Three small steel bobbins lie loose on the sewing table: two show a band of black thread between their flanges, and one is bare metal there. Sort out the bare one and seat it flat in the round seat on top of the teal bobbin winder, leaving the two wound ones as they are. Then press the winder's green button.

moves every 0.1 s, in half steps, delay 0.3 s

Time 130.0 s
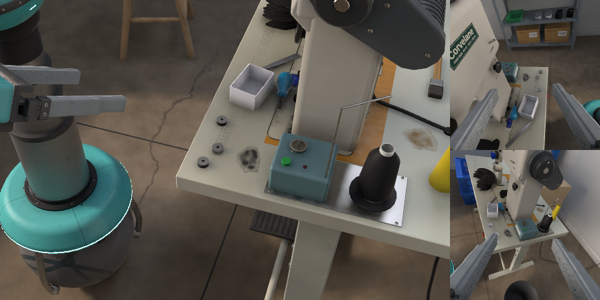C548 R464610374566549556571483431080e376615374 L513619513496554416401508509080e461622584

hold
R505506506
R513518514499504502500
R523534529500508506500
R531550544499512510500
R536560554499516512500
R537568561497520516500
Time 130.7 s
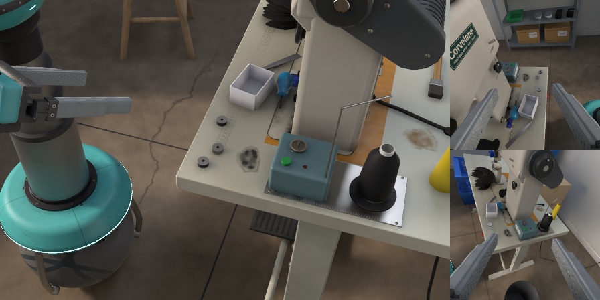C548 R467614378567551554569485429080e374614374 L513619513496554416401508509080e461622584

R534570564499522518500
R529572565499524518493
R525572565498526520500
R523568565498526520486
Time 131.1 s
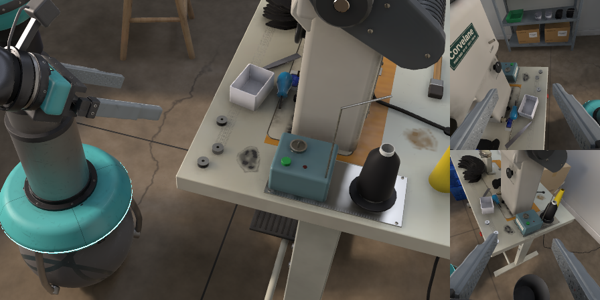C548 R476630392567561542558492419080e371612374 L513619513496554416401508509080e461622584

R521566562496526520500
R518568561498526522493
R514566558498528522500
R514568558498528520492
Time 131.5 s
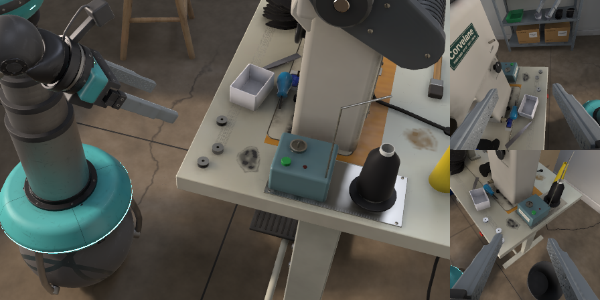C548 R481646406564572528542498409061e378621374 L513619513496554416401508509080e461622584

R514570558496528520500
R514572560498528522493
R514572560498528520500
R513578562498526520493
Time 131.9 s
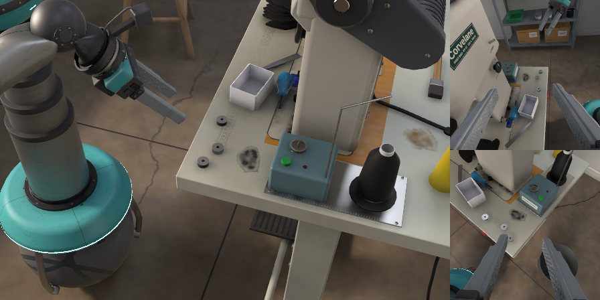C548 R485661419556582514522501402046e394633377 L513619513496554416401508509080e461622584

R512580558496524520500
R513584556497522518500
R517584549500520515500
R518582539499516512500
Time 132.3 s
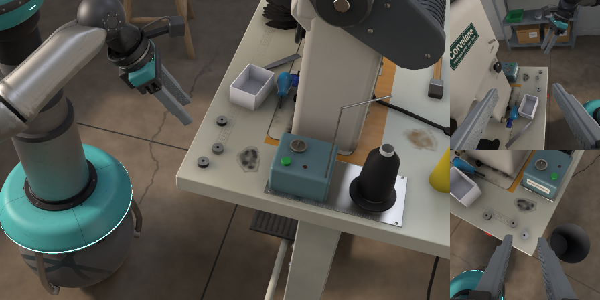C548 R488676431545589503504501400036e411645387 L513619513496554416401508509080e461622584

R517568526498510508500
R515548515
R508526507
R504510501502500501500
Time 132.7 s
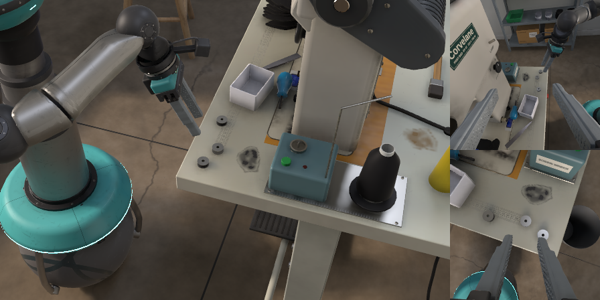C548 R492693440537593497492500400036e419653398 L513619513496554416401508509080e461622584

hold
R500500500500500500500
hold
R500498500
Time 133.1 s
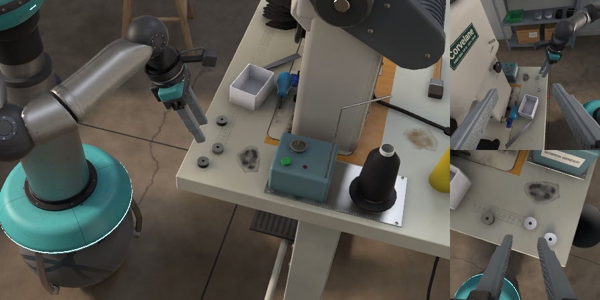C548 R493697440537593497492500400036e419655399 L513619513496554416401508509080e461622584

R507500498
R519504493
R528508491
R532512491
R528516491
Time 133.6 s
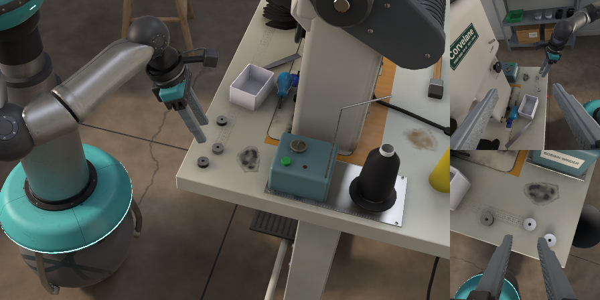C548 R495697440537593497492500400036e420655400 L513619513496554416401508509080e461622584

R521520493
R512522495
R504522499
R500518500
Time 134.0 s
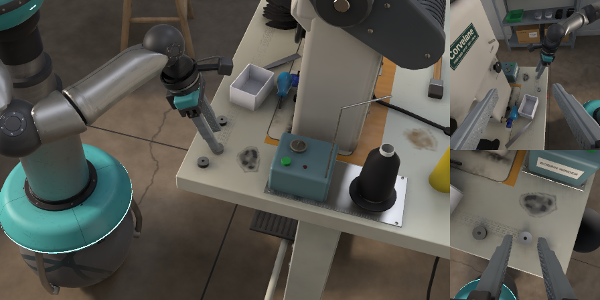C548 R501701438536593497492500400036e423655401 L513619513496554416401508509080e461622584

R500516500
R500512500
hold
hold
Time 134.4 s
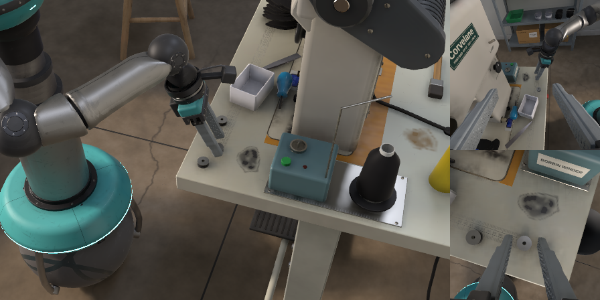C548 R501705438536593497492500400036e422656402 L513619513496554416401508509080e461622584

R500498500500500500464
hold
hold
hold
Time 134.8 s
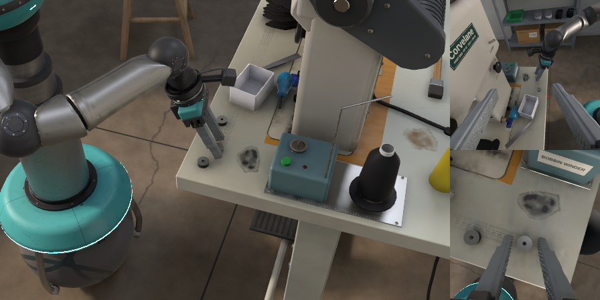C548 R501705438537593497492500400035e422656402 L513619513496554416401508509080e461622584

hold
R500494500
R501482498
R507462496
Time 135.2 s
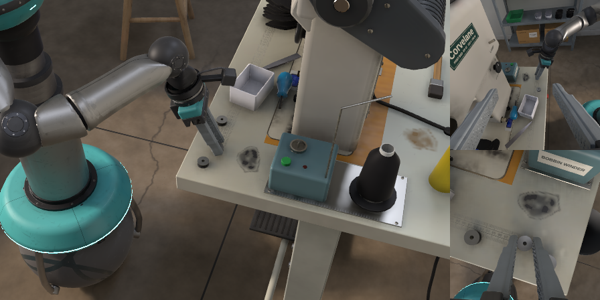C548 R501705438537593497492500400021e422656402 L513619513496554416401508509080e461622584

R516444494500502500500
R532432489
R551430482500502500500
R569438476500502500500
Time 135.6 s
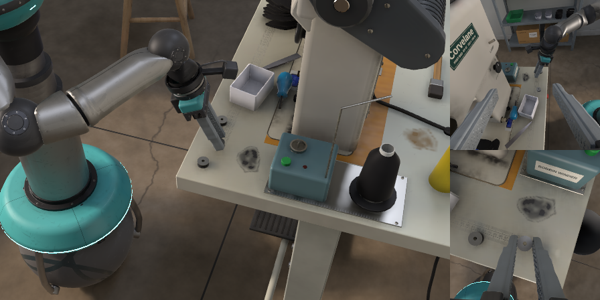C548 R504695437537593497491500400021e424653402 L513619513496554416401508509080e461622584

R581452473500504500500
R584468470
R582482470499502498500
R570492474499502498500
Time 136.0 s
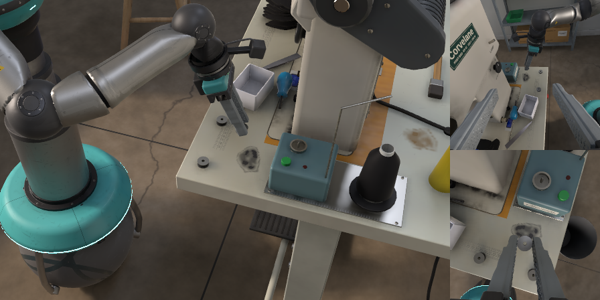C548 R517684432536593497489501401021e435644405 L513619513496554416401508509080e461622584

R551500483
R528502491
hold
R502500499
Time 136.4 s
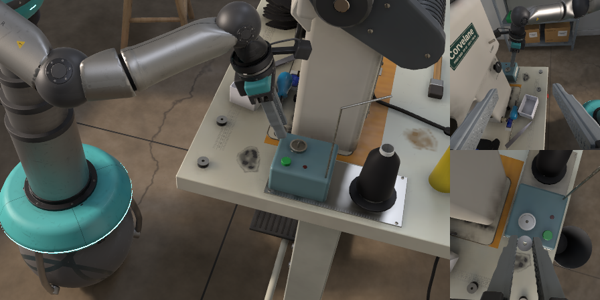C548 R532681427536593496488501401021e444637413 L513619513496554416401508509080e461622584

hold
hold
R506502500
R519506499
R525510499
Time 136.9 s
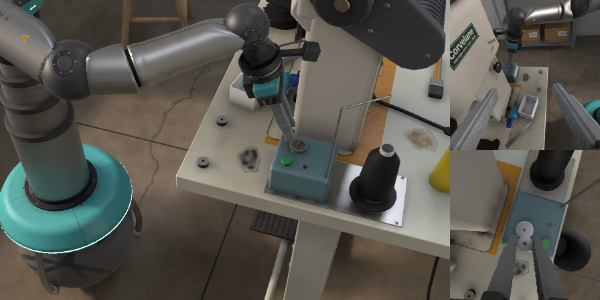C548 R533681426537593496488500401021e445636414 L513619513496554416401508509080e461622584

R523514498
R515518498
R506520500
R502520501
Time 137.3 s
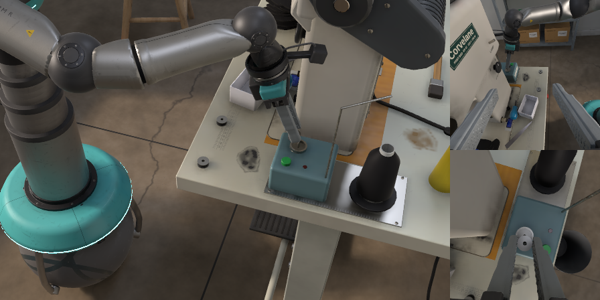C548 R536683426536593496488500401021e448634418 L513619513496554416401508509080e461622584

R500518500
R501514498
R500510500
R500508500
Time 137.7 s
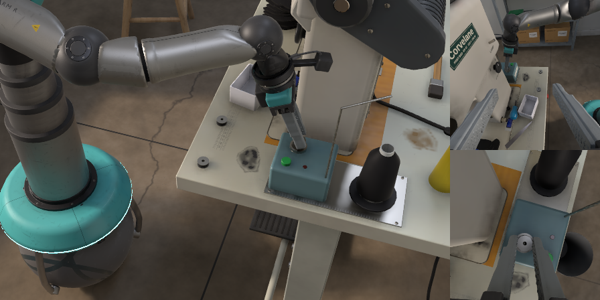C548 R538687426537593496488500401021e448635420 L513619513496554416401508509080e461622584

hold
hold
R500504500500500500510
hold
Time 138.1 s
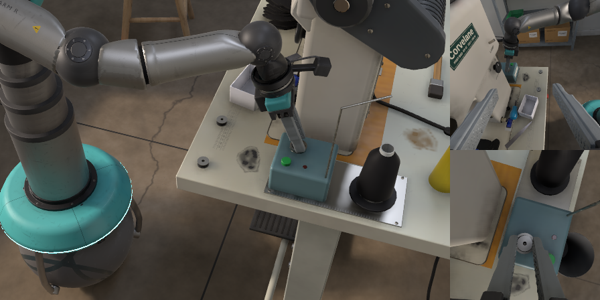C548 R538689426537593496488500401021e448635420 L513619513496554416401508509080e461622584

hold
hold
hold
R501494498
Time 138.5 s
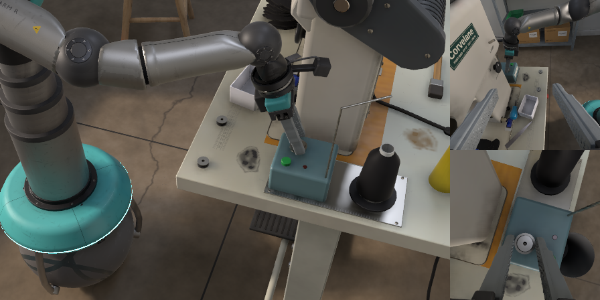C548 R538689426537593496488500401031e448636420 L513619513496554416401508509080e461622584

R499484498
R496474493
R490472483500502500469
R486480471
R481494465499502498500
R480510467
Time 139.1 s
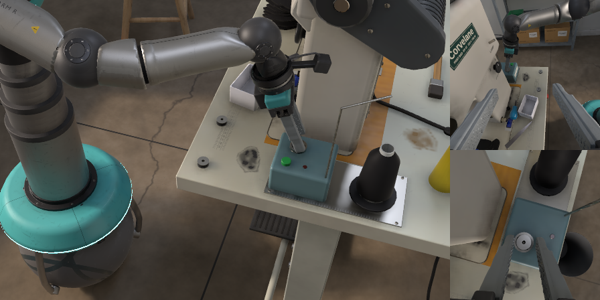C548 R537685425537593496488500401031e447635417 L513619513496554416401508510080e461622584

R484520475501502498500
R491524487
R495522494
R498520499
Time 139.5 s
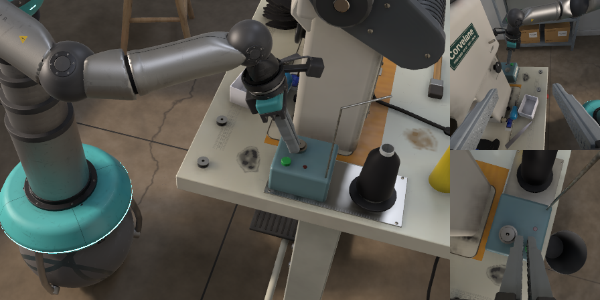C548 R533685418538592495486500401000e443637411 L513619513496554416401508510080e461622584

R500518500
R502510501
hold
R500504500
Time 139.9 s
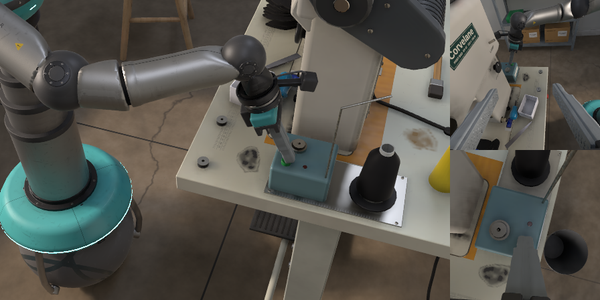C548 R532689417538592495486500401000e442639411 L513619513496554416401508509080e461622584

hold
hold
R500496500
R498484501500500500540
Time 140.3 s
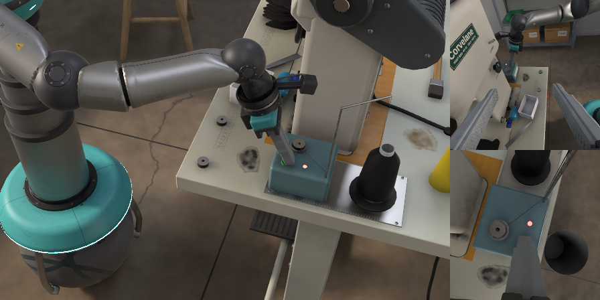C548 R532690417539592495486500401000e442639411 L513619513496554416401508510080e461622584

R489466501500500500540
R477450502500500500540
R457444504500500500540
R439448509500500500540
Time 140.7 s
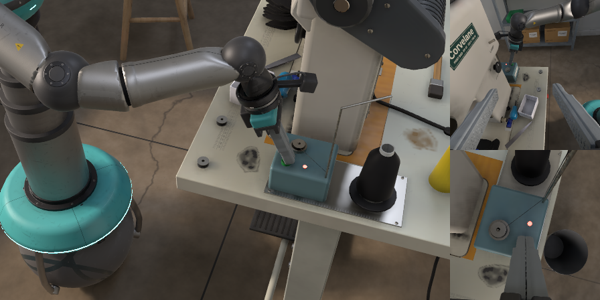C548 R531686417538592495486500401013e441638409 L513619513496554416401508509080e461622584

R431456509499500502540e463510462
R433466510501500502540e464510467
R446480507
R459488505
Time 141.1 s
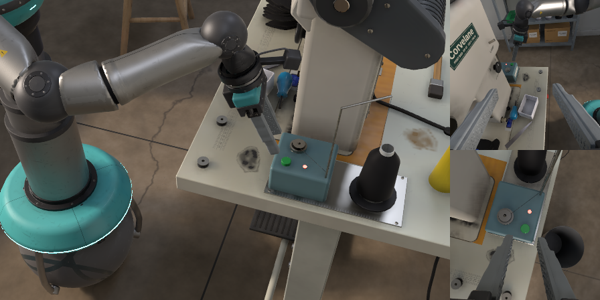C548 R521676418539592494486500401045e434639400 L513619513496554416401508510080e461622584

R478494504
R493498502
hold
hold
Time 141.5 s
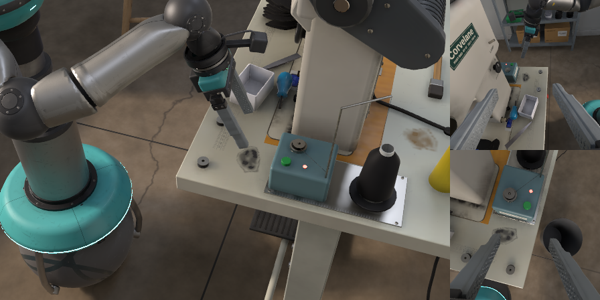C548 R511672420539592495486500401080e429640396 L513619513496554416401508510080e461622584

hold
R500500500
hold
hold
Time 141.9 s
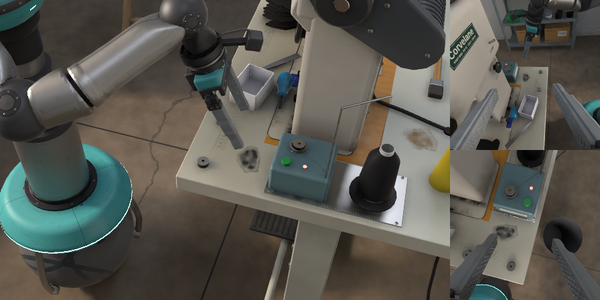C548 R510672420538592495486500401080e429640396 L513619513496554416401508510080e461622584

hold
hold
hold
hold
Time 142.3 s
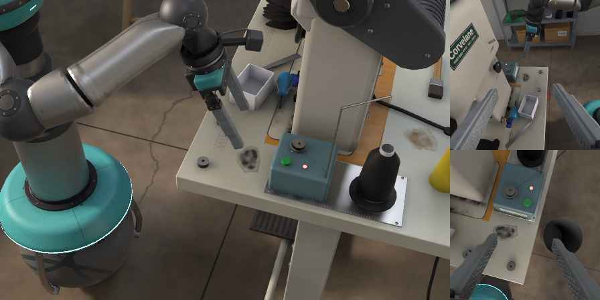C548 R510672420538592495486500401080e429640396 L513619513496554416401508510080e461622584

hold
hold
hold
hold
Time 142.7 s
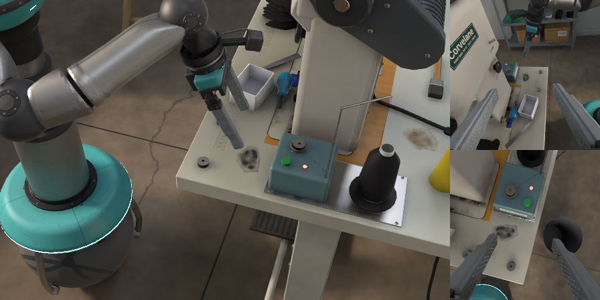C548 R510672420538592495486500401080e429640396 L513619513496554416401508509080e461622584

hold
hold
hold
hold
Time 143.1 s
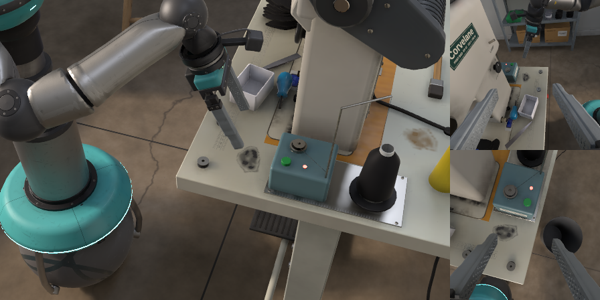C548 R510672420538592495486500401080e429640396 L513619513496554416401508509080e461622584

done
